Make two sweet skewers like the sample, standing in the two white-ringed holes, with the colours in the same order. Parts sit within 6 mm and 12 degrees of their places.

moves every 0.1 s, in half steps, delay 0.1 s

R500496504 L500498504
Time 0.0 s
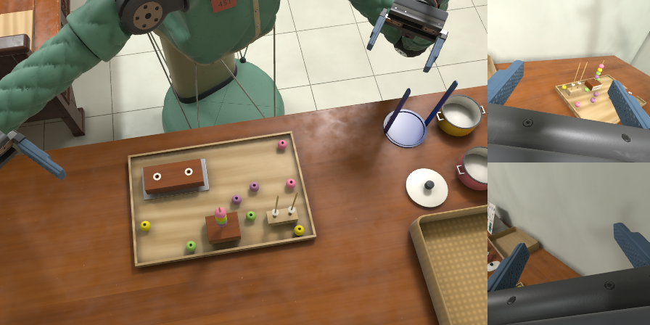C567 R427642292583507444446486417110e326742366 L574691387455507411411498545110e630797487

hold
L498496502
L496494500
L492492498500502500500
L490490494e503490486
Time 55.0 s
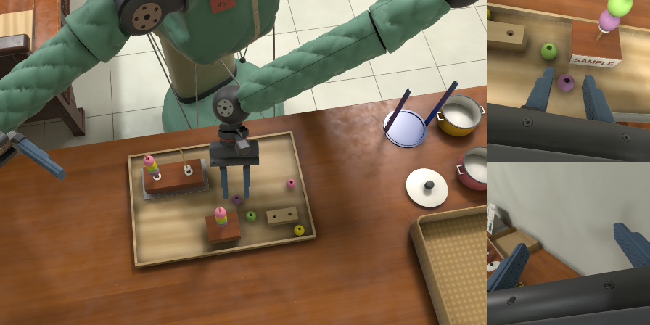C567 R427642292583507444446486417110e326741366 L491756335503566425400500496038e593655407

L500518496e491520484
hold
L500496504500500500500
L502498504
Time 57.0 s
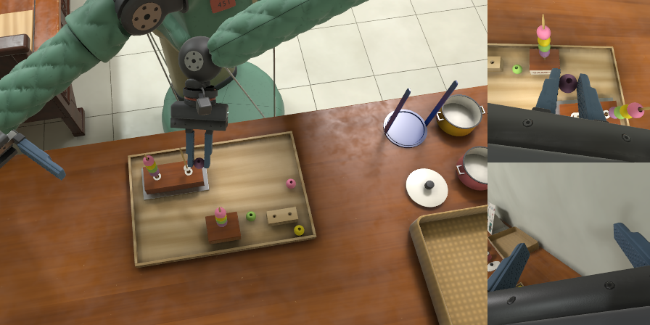C567 R427642292583507444446486417110e326741366 L470718341494566425400500508023e584631418

L457466514
L476486509
hold
hold
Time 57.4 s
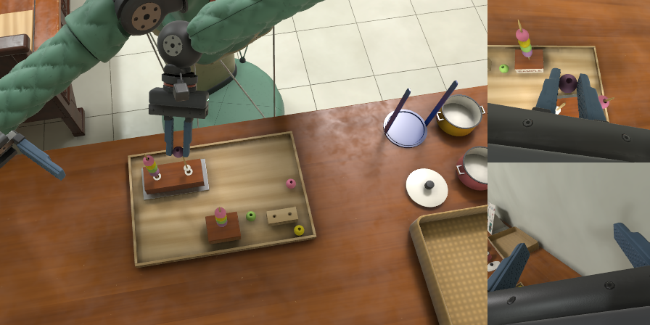C567 R427642292583507444446486417110e326741366 L462712343492566425400499510023e578627418

hold
L499498518498502498500
L497500530
L499506528
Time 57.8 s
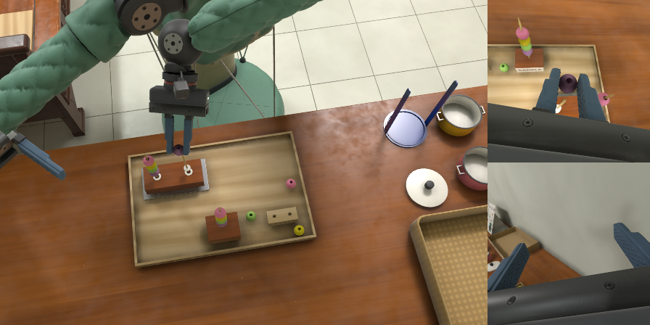C567 R427642292583507444446486417110e326741366 L462712346492566425401500511023e578626419

L501516520
L500522510
L500528504e489518480
L500542504e487524475
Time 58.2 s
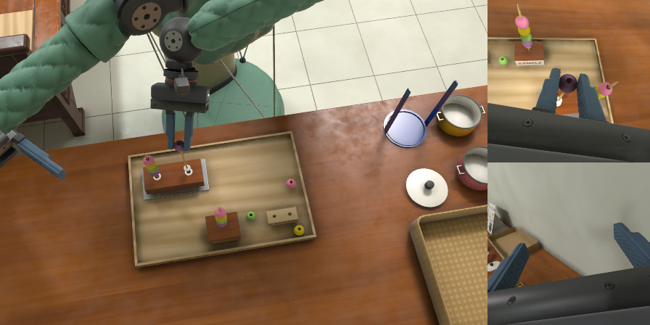C567 R427642292583507444446486417110e326741366 L462717348492566425401500511023e578628417

L500558506e485534467
L500566506e484540463
L502570506e484544461
L502568504e486546461
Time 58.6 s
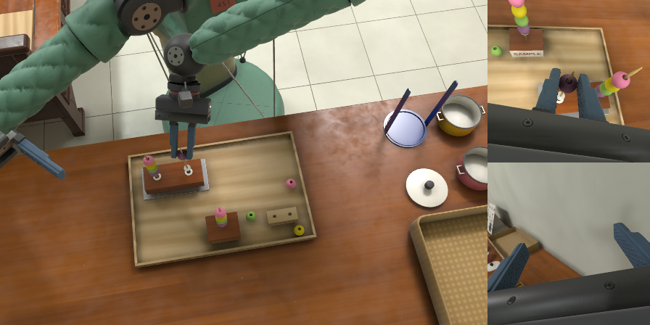C567 R427642292583507444446486417110e326741366 L462729349492566425401500511023e576633413

L502564504e484546463
L502550504e487538471
L500536506e489530478
L500518506
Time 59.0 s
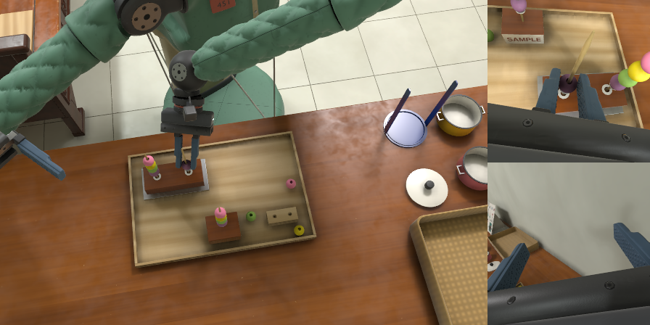C567 R427642292583507444446486417110e326741366 L462743349492566425401500510023e574642406

hold
hold
hold
L500498502500500500510
hold
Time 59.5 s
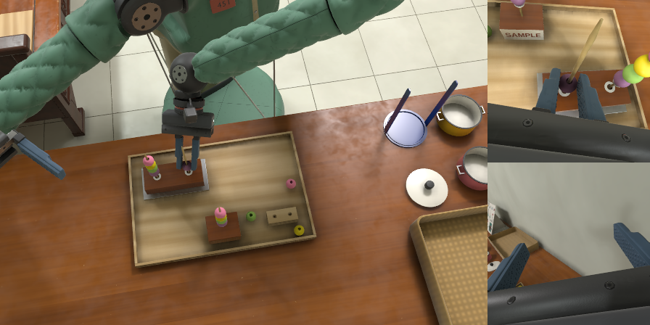C567 R427642292583507444446486417110e326741366 L462744349492566425401500511023e573642405

hold
hold
L502494506
L505488518
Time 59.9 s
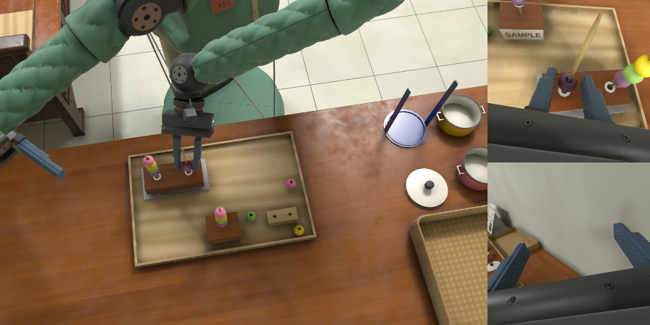C567 R427642292583507444446486417110e326741366 L462744349492566425401500511033e574642405

L509482530
L523480533e519488515
L539484526502500500500e531488521
L560494505e551498524
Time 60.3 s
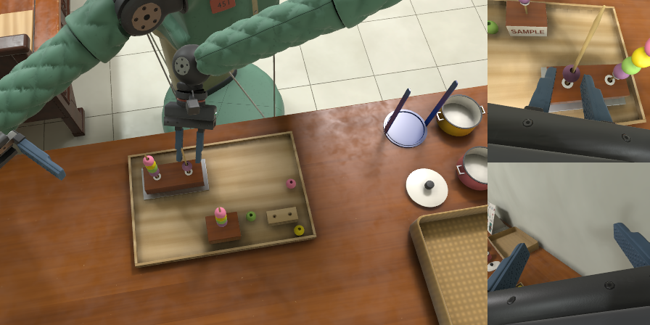C567 R427642292583507444446486417110e326741366 L466741355492566425401500511033e579639410

L573506483504500500500e561512521
L582516460e567524521
L586520446504500500500e563528519
L583524438e557530516
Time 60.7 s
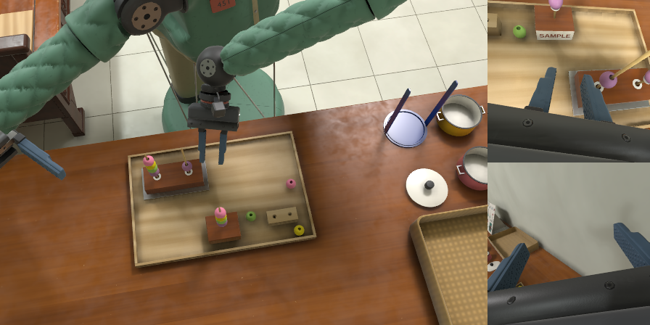C567 R427642292583507444446486417110e326741366 L481743349492568427401500511033e593642415

L575524435502498500500e544530508
L563524429504498500500e528530499
L551522426e514528491
L532514441502500500500
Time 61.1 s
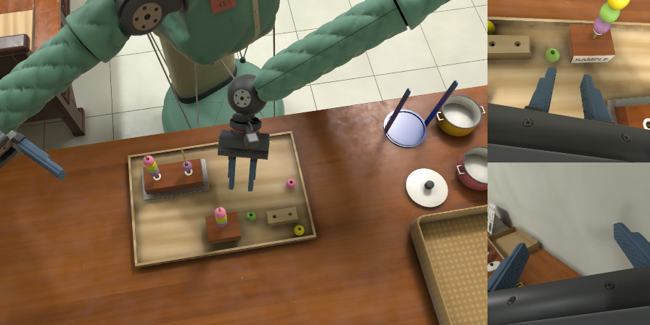C567 R427642292583507444446486417110e326741366 L495748336492569428401499510033e600646417

L516508459
L505500478
L502498494500500498500
L500496502
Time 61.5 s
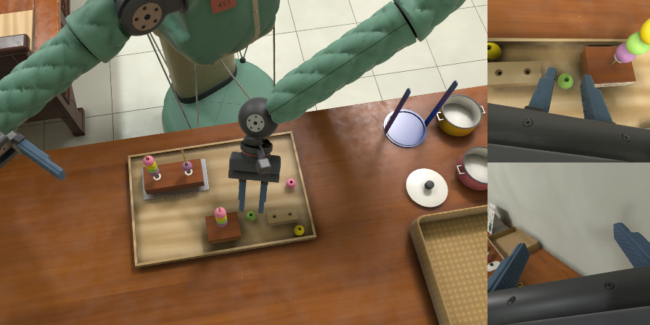C567 R427642292583507444446486417110e326741366 L499751326492570429401499510033e601649416

L500496504500500500500
L500500502
L500514498e489514484
L500528494e489526478
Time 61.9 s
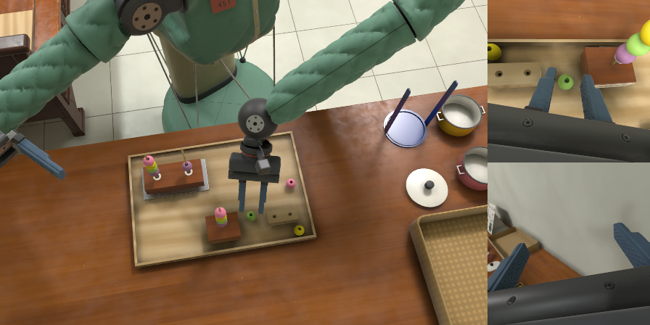C567 R427642292583507444446486417110e326741366 L499752326493571430401500510033e600650415

L500534492e491534474
L500534492e495536476
L500518496e493522482
hold
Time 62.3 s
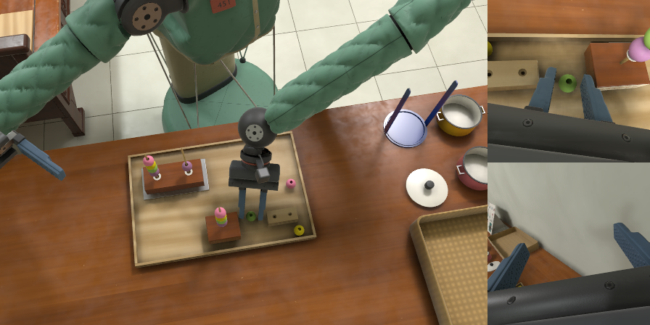C567 R427642292583507444446486417110e326741366 L499759324493571430401500510033e600655412

hold
hold
L500498502500500500487
hold
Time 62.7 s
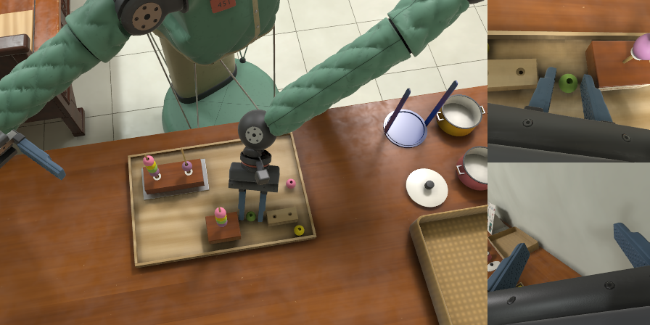C567 R427642292583507444446486417110e326741366 L499759324493571430401500510033e600655412

hold
hold
L500494504
L494482508
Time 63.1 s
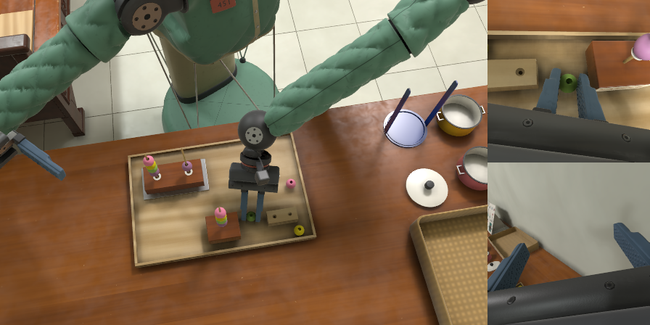C567 R427642292583507444446486417110e326741366 L499759324493571430401500510022e600655412

L487466515
L471446523e476466505
L457430530e464450508
L443420534e460444508
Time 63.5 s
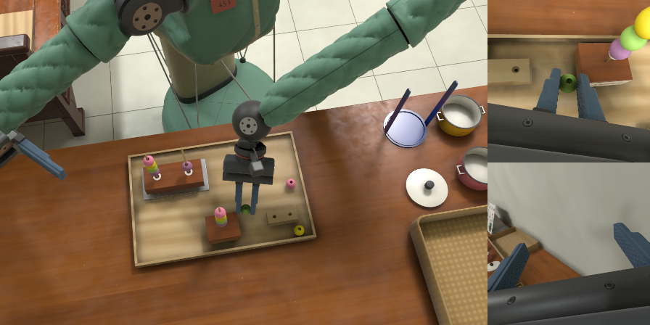C567 R427642292583507444446486417110e326741366 L493749328493571430401500510022e596647414

L439416535e456446506
L439418535e454448508
L439420537e452450508
L437420537e450454508
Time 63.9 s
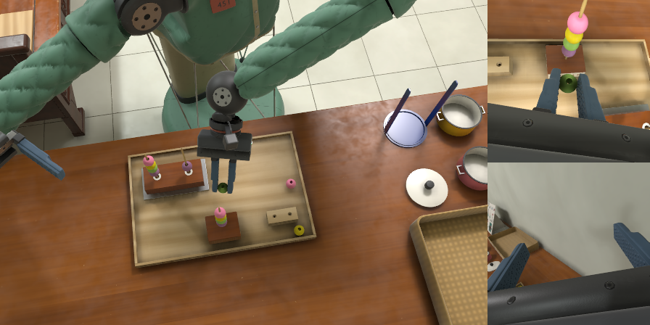C567 R427642292583507444446486417110e326741366 L480732335493571430401500510022e587634417

L437420535e452456508
L439424535e456460510
L443430530e456466508
L455446524e464478502
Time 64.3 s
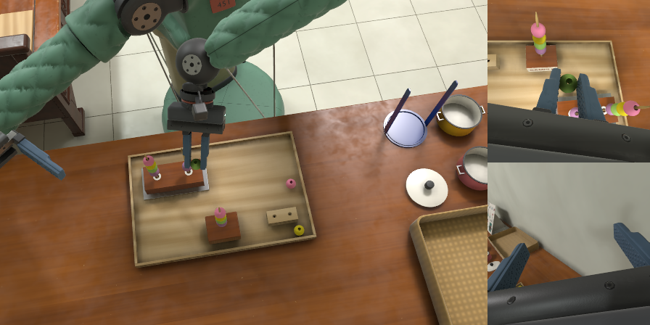C567 R427642292583507444446486417110e326741366 L467717342493571430401500510022e578624421

L469464517e474488497
L484480509
hold
hold
